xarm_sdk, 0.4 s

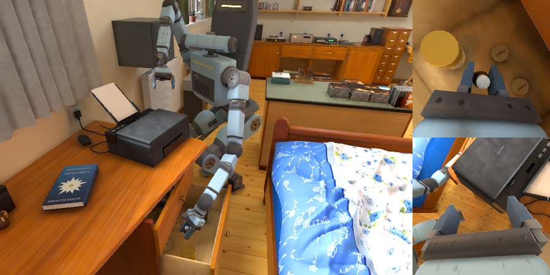R 461 124 674, 25 68 -69, 97 -23 12, 94. L 630 666 119, 66 5 -75, 7 -100 0, 29. Camera 978 1384 1102, -47 -73 -50, -85 53 1
right.set_servo_cartesian([461.1, 124.5, 674.4, 170.3, -45.6, 83.5])
right.set_gripper_position(850)
left.set_servo_cartesian([630.0, 665.9, 118.9, 179.8, -41.7, 4.3])
left.set_gripper_position(259)

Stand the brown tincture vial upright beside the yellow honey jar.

right.set_servo_cartesian([461.1, 124.3, 674.4, 170.3, -45.6, 83.5])
left.set_servo_cartesian([650.4, 661.9, 55.2, 180.1, -42.0, 8.2])
left.set_gripper_position(1)
